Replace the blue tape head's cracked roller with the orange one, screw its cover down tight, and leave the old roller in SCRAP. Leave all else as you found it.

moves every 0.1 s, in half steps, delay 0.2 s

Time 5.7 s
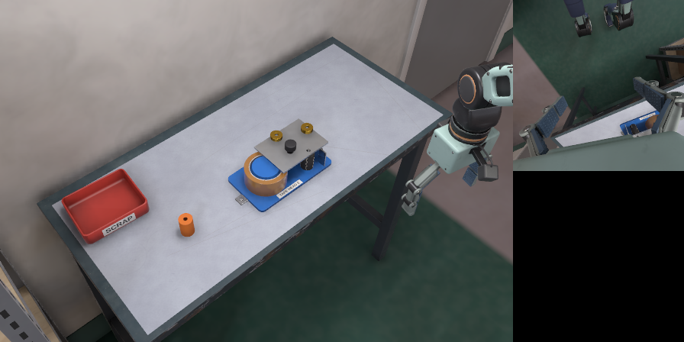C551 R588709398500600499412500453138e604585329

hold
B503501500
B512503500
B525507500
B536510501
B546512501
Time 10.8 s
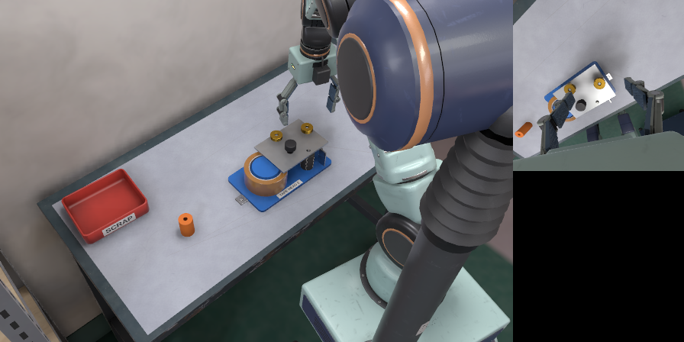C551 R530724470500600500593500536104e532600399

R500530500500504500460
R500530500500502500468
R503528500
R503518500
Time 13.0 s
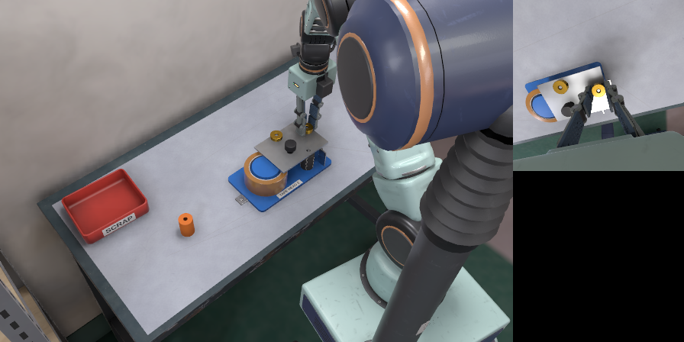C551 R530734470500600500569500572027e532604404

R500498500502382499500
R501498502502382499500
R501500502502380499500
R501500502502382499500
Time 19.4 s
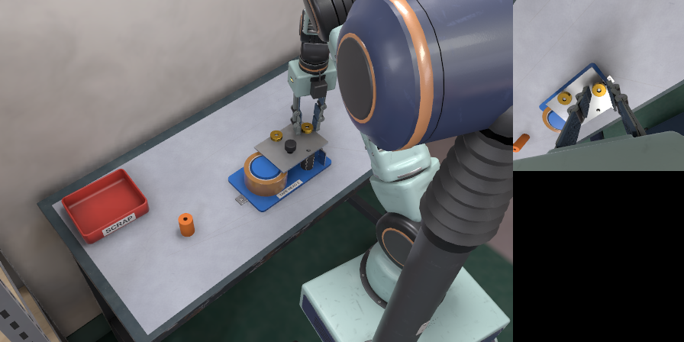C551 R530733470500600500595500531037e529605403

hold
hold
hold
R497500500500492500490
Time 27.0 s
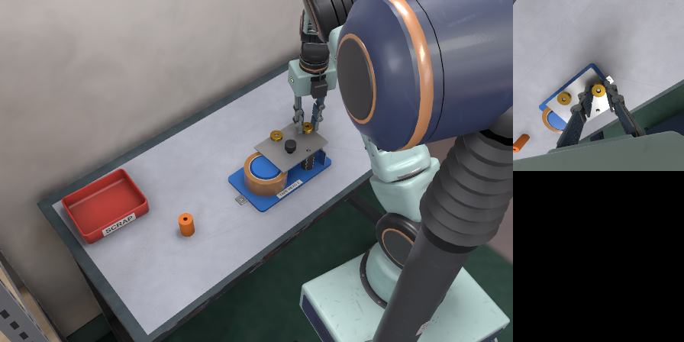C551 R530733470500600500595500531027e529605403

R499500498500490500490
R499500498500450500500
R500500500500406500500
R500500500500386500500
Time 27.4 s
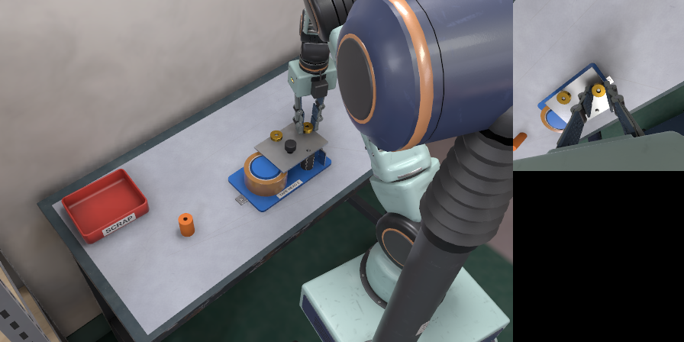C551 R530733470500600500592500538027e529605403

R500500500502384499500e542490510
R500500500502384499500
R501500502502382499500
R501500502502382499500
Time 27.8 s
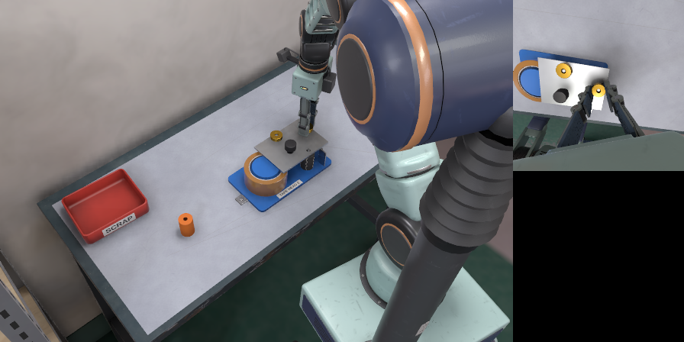C551 R530733470500600500532500595026e536603405

R501500502502384499500
R501500502502384499500
R503500503502384499500
R503500503500384500500
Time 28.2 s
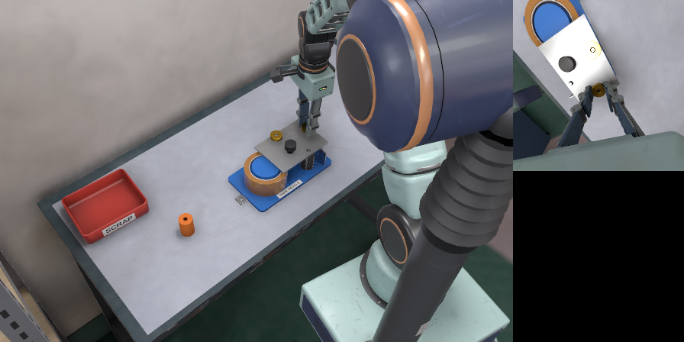C551 R530733470500600500446500584026e544602407

R503500503500382500500
R503500503502384499500e537500511
R503500503502382499500
R501500504500380497500
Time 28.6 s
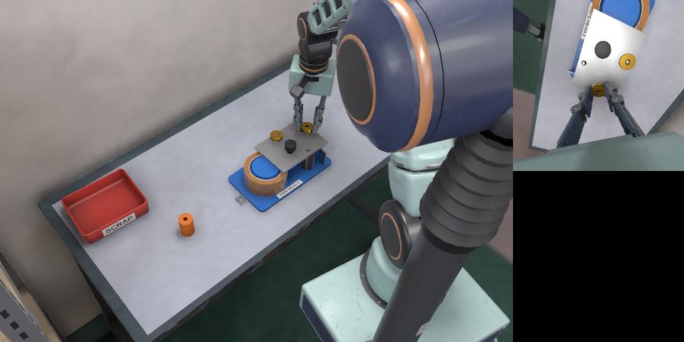C551 R530733470500600500401500512026e551601409

R501500504500380497500
R503500503502382499500
R503500503502384499500
R503500503502384499500
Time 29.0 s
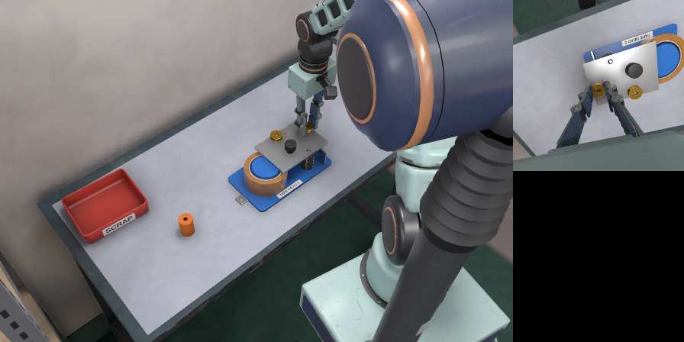C551 R530733470500600499430499429026e559602412

R501502502502382499500e540512514
R501502502500382497500
R501502502499382498500
R501502502499380498500
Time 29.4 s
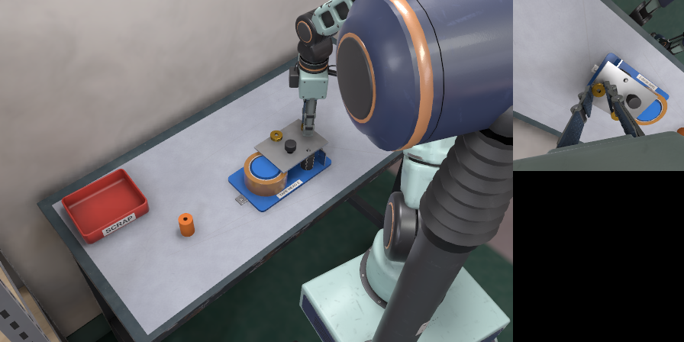C551 R530733470500600500500500400026e567604414

R501502502499384498500
R503502500499382498500
R503502500499384498500
R503504500499398498500e538526515
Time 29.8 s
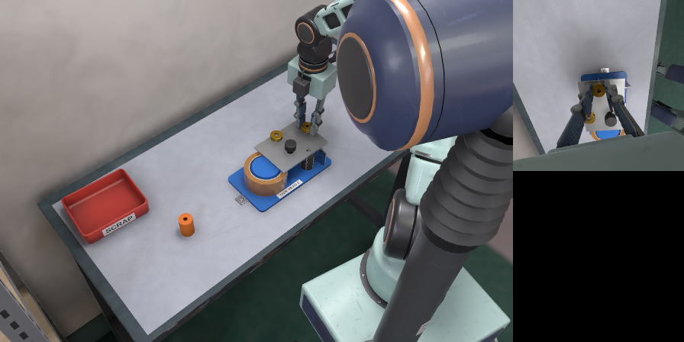C551 R530732470500600500578500437026e575607417

R503504500499412498500
R503504500497432497500
R503504500500454497510
R503504500500476497500
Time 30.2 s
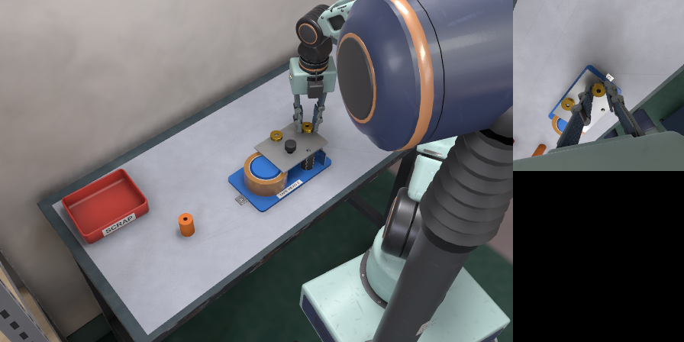C551 R529732470499600500599501516026e583612419

hold
hold
R500500497500508500500
R502500499500550500500
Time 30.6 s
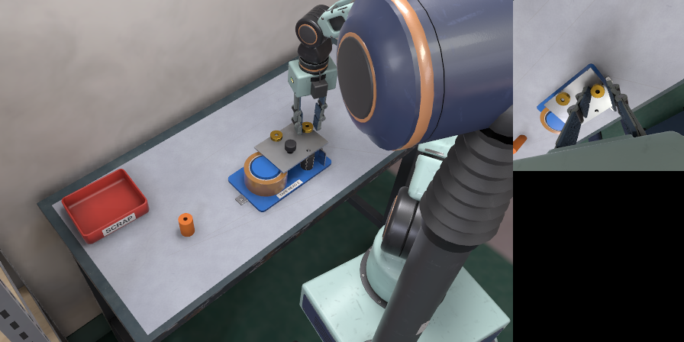C551 R530733470500600500595500532037e585614420

R500500500500596500500
R498498501501616502500
R500498500501616502500
R502500499501616502500
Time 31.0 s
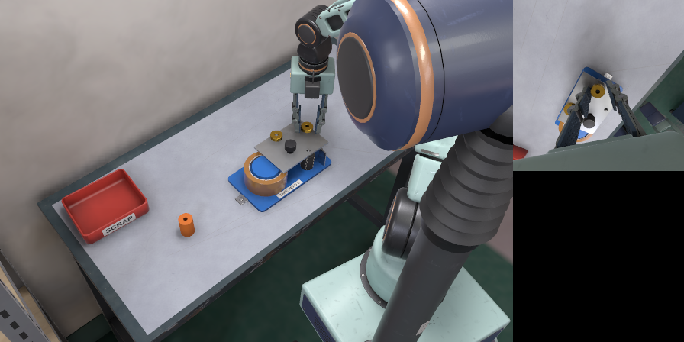C551 R530733470500600500599500483037e581611419

R500500500500620500500
R499498498500618500500
R500498500501618502500e467486488
R500500500501618502500
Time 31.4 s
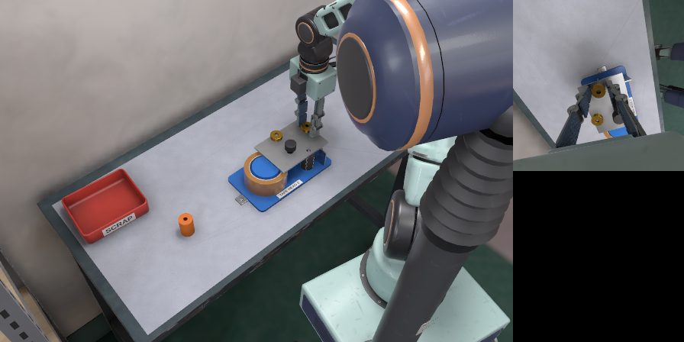C551 R530733470500600500549500413037e572606416

R500500500500618500500
R497498500500616500500
R499498498500616500500
R500500500501616502500
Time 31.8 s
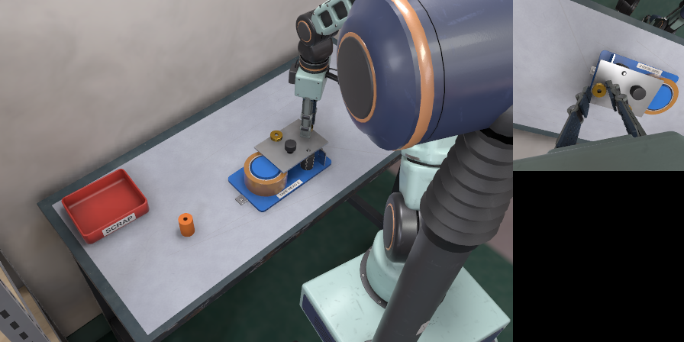C551 R530733470500600500462500408037e564603413

R498500501501616502500
R500500500500620500500
R500500500500620500500
R500500500500616500500
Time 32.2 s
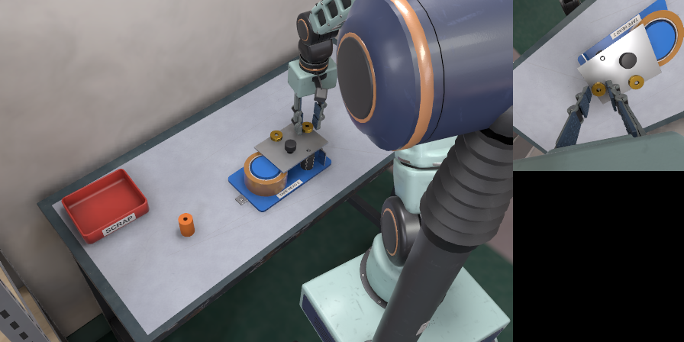C551 R530733470500600500404500472037e556602411

R500500500501616502500
R499500498501620502500e474500490
R499500498500618500500
R500500500498616501500
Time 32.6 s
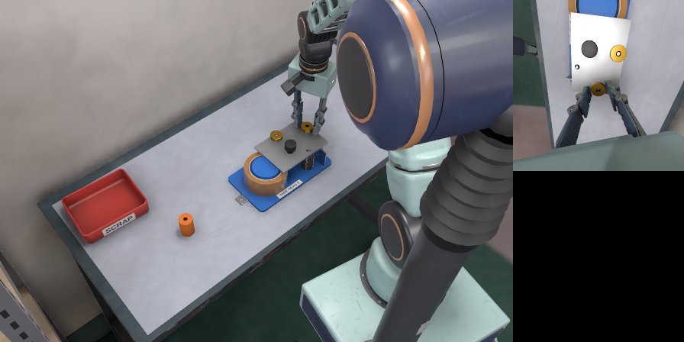C551 R530733470500600500418500557037e548601408

R500500500498618501500
R500500500500616500500
R499500498500616500500
R499500498500618500500
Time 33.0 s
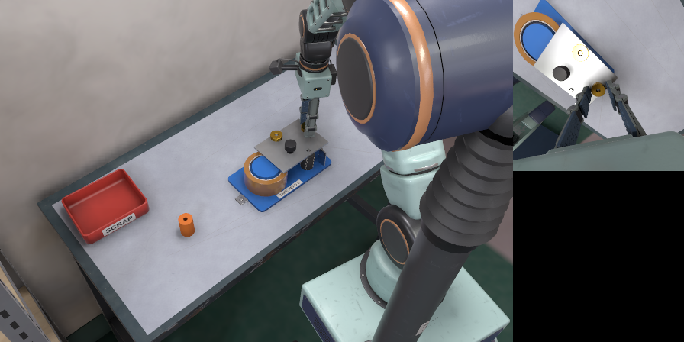C551 R530733470500600499494501600037e542602407

R500500500500618500500
R500500500500618500500
R500500500500608500500
R500500500500568500500
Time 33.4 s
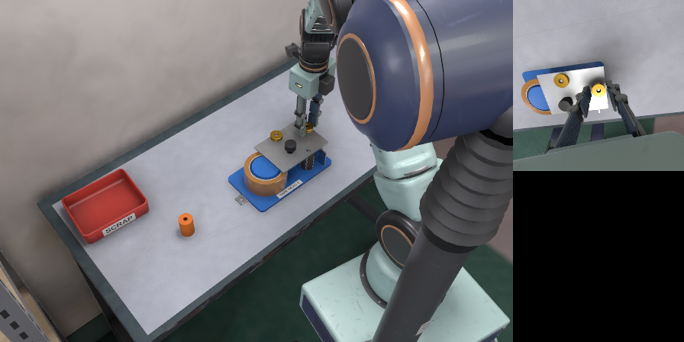C551 R530733470500600500574500567037e534603404

R500500500500522500500
R500500500500504500500
hold
R500500500500500500483
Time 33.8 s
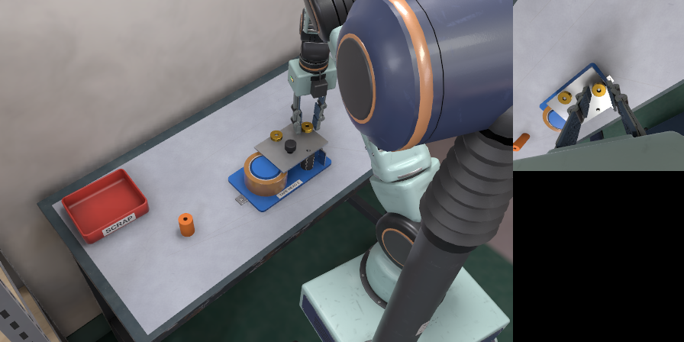C551 R530733470500600500595500531037e529604403

hold
hold
hold
hold
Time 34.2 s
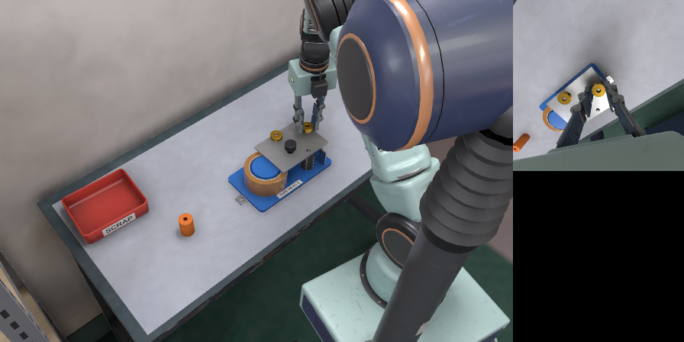C551 R530733470500600500595500531027e529604403

hold
R497500500500492500490
R497500500500452500500
R500500500500410500500
